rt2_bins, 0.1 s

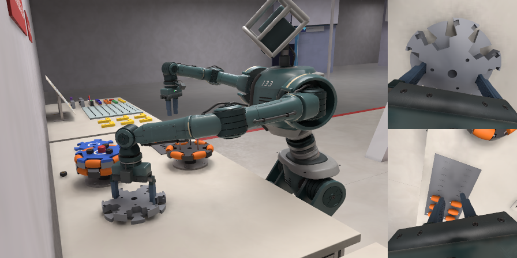R 420 -367 168, 0 0 -100, 70 71 0, 37. L 619 218 21, 0 0 -100, -91 42 0, 110. Base. Camera 587 1139 480, -17 -95 -26, -98 19 -4

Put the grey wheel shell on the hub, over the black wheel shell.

0 128 128 128 128 128 128 170 128 128 128 128 128 128 0 128 128 128
